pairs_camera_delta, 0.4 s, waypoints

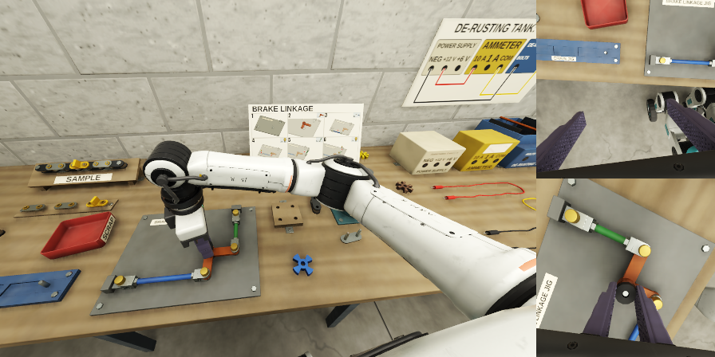R -157 174 457, 0 76 65, 38 60 -70, 29. L -442 115 179, 0 76 65, 96 -19 22, 128. Base. Camera 1260, 0 -76 -65

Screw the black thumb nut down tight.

R: position x=-1 y=-1 z=+0 rotation rx=+0.0 ry=+0.4 rz=+0.4 grip=+13 | L: position x=+1 y=+0 z=+1 | base forward=+0 left=+0 turn_left=+0.0
